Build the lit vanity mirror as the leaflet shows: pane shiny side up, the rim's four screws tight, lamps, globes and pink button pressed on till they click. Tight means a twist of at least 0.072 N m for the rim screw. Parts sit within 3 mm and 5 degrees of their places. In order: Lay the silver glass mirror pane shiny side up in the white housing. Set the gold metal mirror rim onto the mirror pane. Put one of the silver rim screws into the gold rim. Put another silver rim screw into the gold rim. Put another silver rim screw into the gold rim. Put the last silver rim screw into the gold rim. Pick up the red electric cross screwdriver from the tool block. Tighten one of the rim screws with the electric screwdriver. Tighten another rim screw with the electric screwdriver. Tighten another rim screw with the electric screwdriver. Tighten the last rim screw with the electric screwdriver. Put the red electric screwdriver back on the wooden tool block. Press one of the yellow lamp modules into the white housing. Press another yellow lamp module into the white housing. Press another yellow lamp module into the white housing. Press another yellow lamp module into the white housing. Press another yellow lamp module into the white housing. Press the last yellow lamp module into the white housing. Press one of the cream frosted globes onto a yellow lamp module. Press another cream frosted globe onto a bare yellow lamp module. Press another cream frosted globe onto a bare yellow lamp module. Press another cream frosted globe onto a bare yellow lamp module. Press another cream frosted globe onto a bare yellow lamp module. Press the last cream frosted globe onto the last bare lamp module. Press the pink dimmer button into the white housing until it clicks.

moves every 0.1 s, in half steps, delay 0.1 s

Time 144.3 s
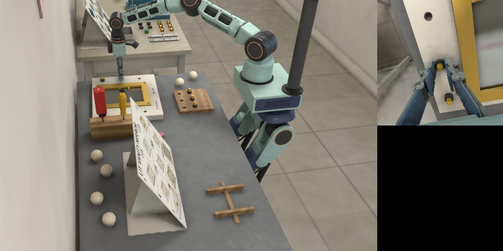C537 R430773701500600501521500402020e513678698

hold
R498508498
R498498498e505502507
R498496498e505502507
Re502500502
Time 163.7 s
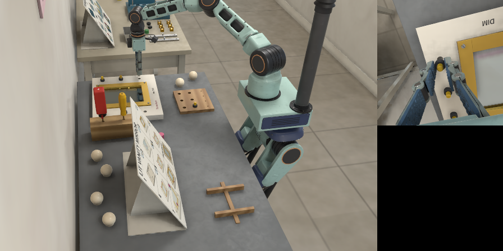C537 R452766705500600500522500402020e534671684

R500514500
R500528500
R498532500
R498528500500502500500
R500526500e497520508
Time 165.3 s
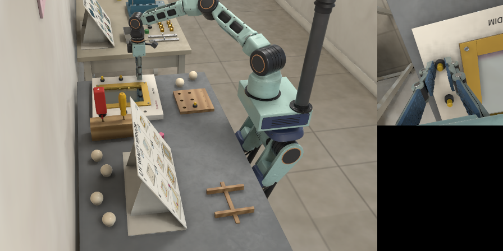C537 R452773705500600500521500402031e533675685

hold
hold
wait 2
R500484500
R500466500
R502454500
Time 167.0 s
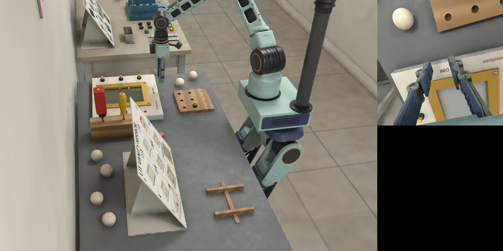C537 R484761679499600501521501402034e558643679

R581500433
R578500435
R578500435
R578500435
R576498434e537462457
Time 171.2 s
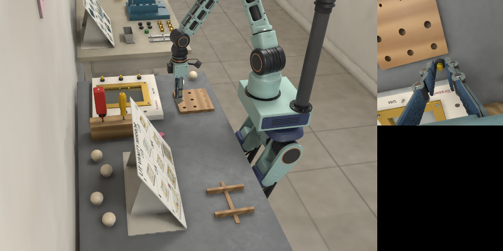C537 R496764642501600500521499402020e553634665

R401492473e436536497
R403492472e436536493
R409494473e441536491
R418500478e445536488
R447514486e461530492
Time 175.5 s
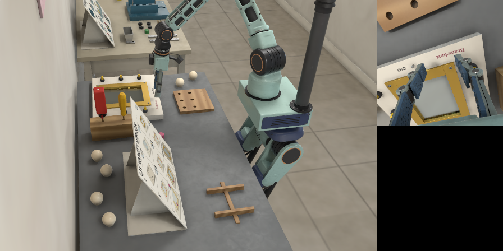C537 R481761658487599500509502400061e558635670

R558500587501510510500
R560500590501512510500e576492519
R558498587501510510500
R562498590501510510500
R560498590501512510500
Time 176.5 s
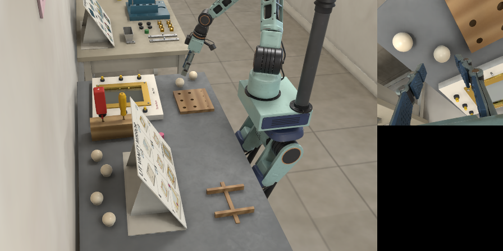C537 R512760707467594505488501401061e600638680

R550506574501510510500
R533518549501506506500
R517526525
R505520507
hold
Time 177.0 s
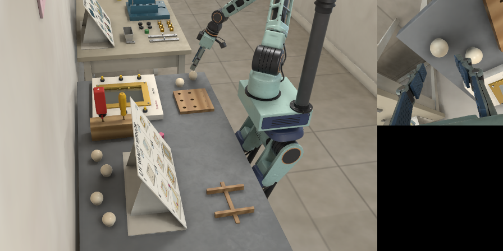C537 R521764720462592506483500401061e609644685

R500500500
hold
hold
R499520496
R499538492
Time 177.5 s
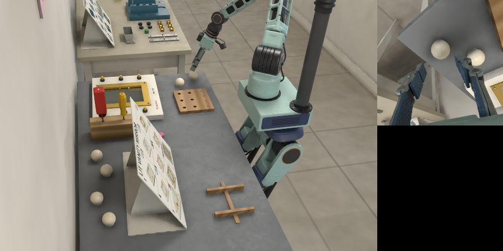C537 R521765721462592507483500402061e607644685

R497542492
R499538494
R500534498
R500530500500502500500
R500516500
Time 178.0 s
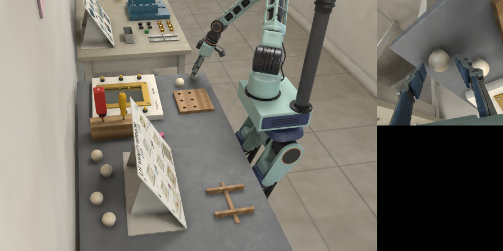C537 R521776719462592507482500402061e602648689

R500504500
hold
R500500500500500500460
R500500500500500500460
R500500500500500500460
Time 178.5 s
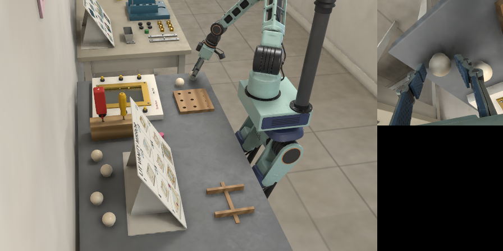C537 R520777719462592507482500402055e602648689

R500500500500500500460
R500500500500500500490
R500500500500500500490
R500500500500500500490
hold
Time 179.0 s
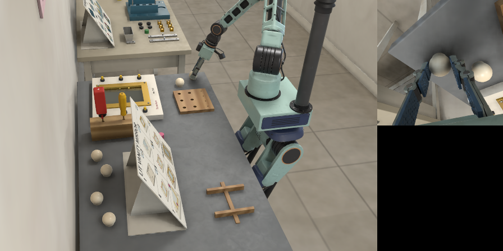C537 R520777719462592507482500402041e602648689

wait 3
R500482500
R498460498
R484440496
R463436493e505482482
R431456488e470490498
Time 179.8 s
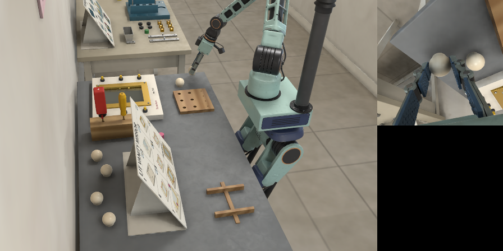C537 R517766718462592507482500402041e603643685

R403480484e432496508
R389494482e412500509
R388494480
R390492480502500502500
R390492480
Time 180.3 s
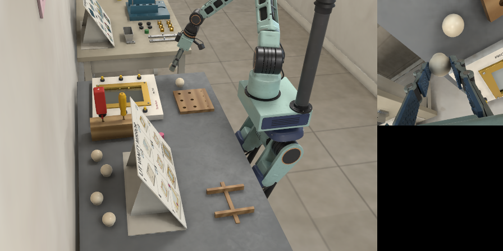C537 R489763713462592507482500402041e582644687

R390492480
R392492478e421522501
R390492478
R392494480
R392492480
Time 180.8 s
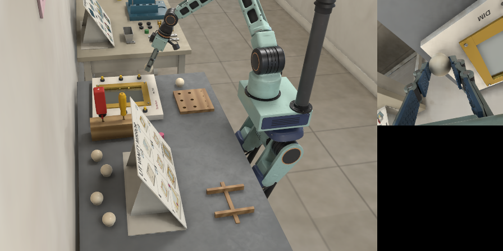C537 R459761707462592507482500402041e559650686

R392492480
R390492480
R390494480e423550487
R390494480
R392494480
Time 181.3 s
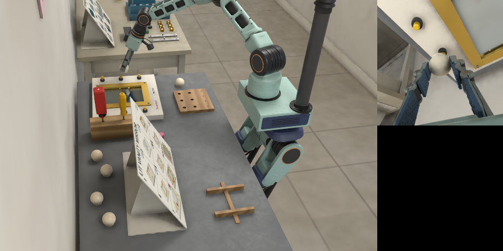C537 R429759701463592507482500402041e537663682

R396496481
R407498484
R437514491
R468526495
R490518501
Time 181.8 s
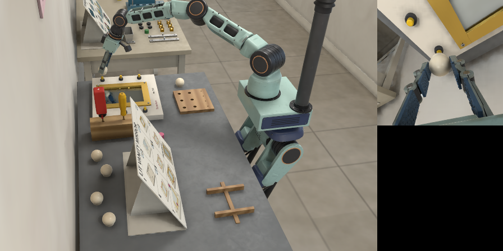C537 R409762696462592507482500402041e520679673

R498506502500500502500
hold
hold
hold
R500508500
R498518502
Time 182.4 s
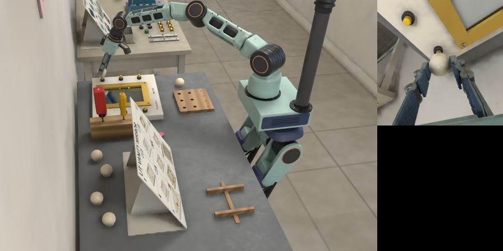C537 R409762697462592507482500402041e520679673

R498524502
R500524500
R500522500
R500522500
R500520500
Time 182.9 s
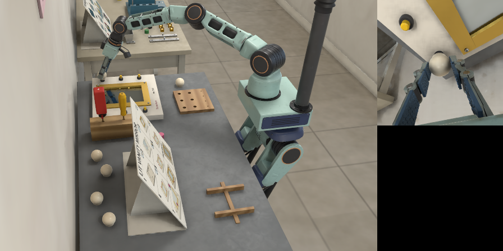C537 R409769697462592507482500402041e519683673

R500520500
hold
hold
R500502502
R500496502
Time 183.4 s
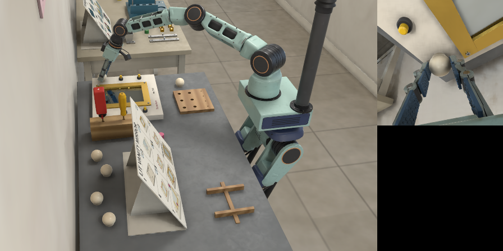C537 R409770697461592507482500402041e519683673

R500494502
hold
hold
R500498502500500500518
R500500502
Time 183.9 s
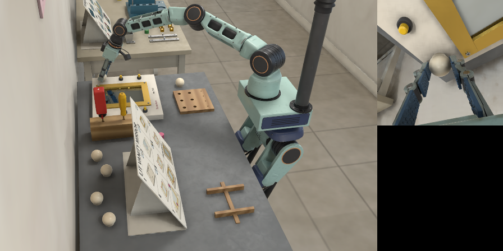C537 R409770697462592507482500402042e519683673

hold
hold
hold
hold
hold
R500484500
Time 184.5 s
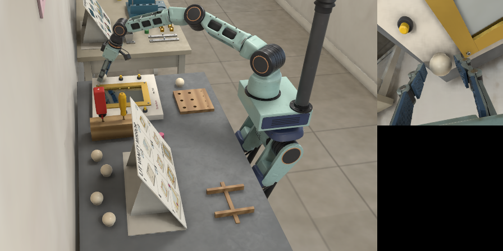C537 R409770697462592507482500402059e519683673

R500466500
R500456500e508486503
R504458499e507484505
R518458501498498498500
R536460501498496498503
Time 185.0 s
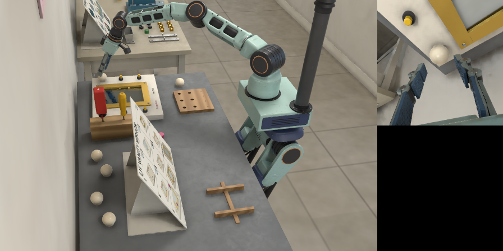C537 R410760697462592507483500401059e521678674

R566476506500494498500
R592496505501494496500
R604504505499494496500
R605504503499494496500
R604504505499494494500e577454525
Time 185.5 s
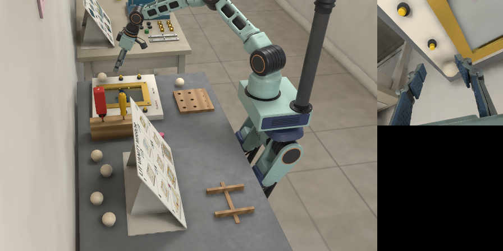C537 R434757698464593505488501401062e540660682

R604506505497494493500
R602504505497494495500
R604504505499494496500
R604504505499494494500
R602506505499494494500e572474506
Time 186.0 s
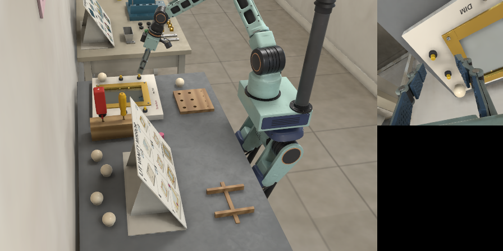C537 R462758700467594503493501400062e560648685

R602506505499494494500
R602504505499494496500
R604504505499492496500
R604504505497492493500
R596508506497494493500e567490498
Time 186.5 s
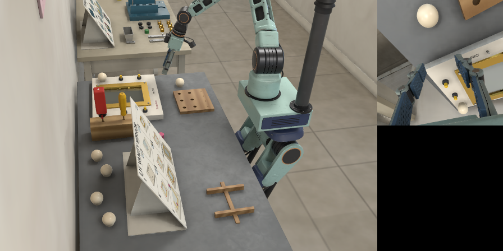C537 R490759702470595501499501400062e581641684

R584512506499496496500e559494499
R558522504
R524528501498498498500
R508522501
R502506500
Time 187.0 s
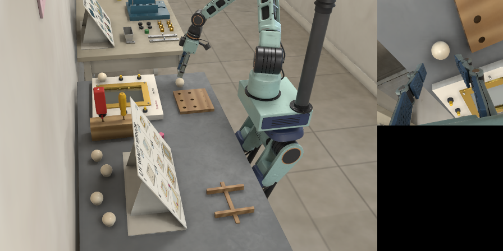C537 R503765703472596499502500400062e589641685

hold
hold
hold
hold
R501520496
R499540492
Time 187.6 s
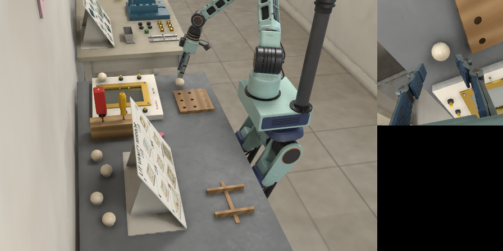C537 R503765703472596499502500400062e588642685

R497546492
R499540496502500500500
R502534498
R502528500
R500516500
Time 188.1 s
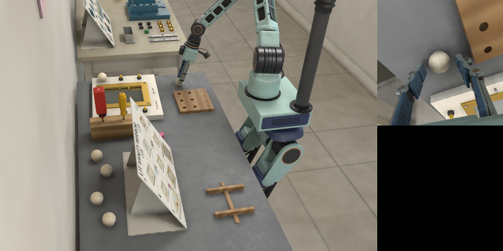C537 R503776701472596500502500400062e582645688

hold
hold
R500500500500500500460
R500500500500500500460
R500500502500500500460
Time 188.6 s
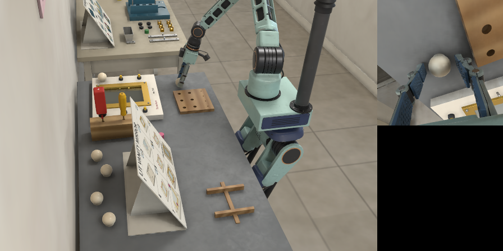C537 R503777701472596500502500400054e581645688

R500500500500500500460
R500500500500500500490
R500500500500500500490
R500500500500500500490
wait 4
R500482500
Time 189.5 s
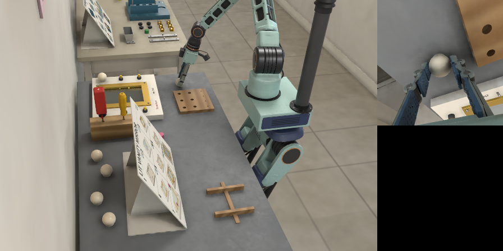C537 R503777701472596500502500400042e581645688

R496466499e519490493
R476458500
R449462503
R421470501
R405480500
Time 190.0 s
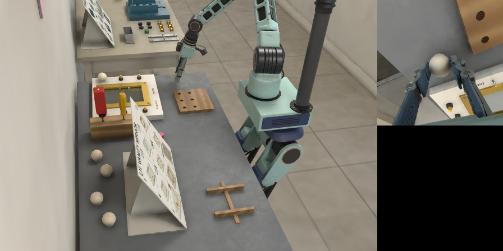C537 R496768701473596500502500400042e579644687

R397484499
R397484501e434530509
R401484502e438532507
R399482501e433534502
R397484501
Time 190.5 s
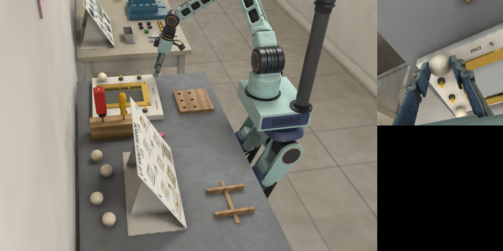C537 R468764701473596499502500400042e560653689

R399484501
R399484501
R399484501
R407488501
R415492502e436552483
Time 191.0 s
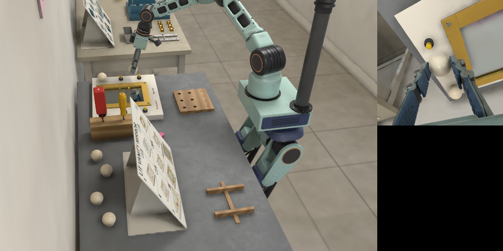C537 R441760701473596499502500400042e539665685

R443508502e455544489
R473524502
R492518501
hold
hold
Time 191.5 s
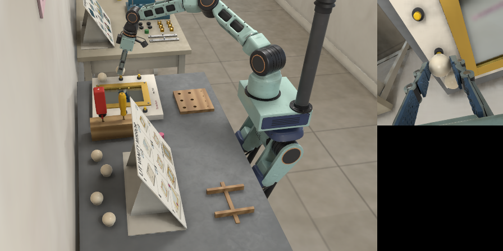C537 R430763701473596500502500400042e533672683

R500500500
hold
hold
hold
R500510500
R500520500
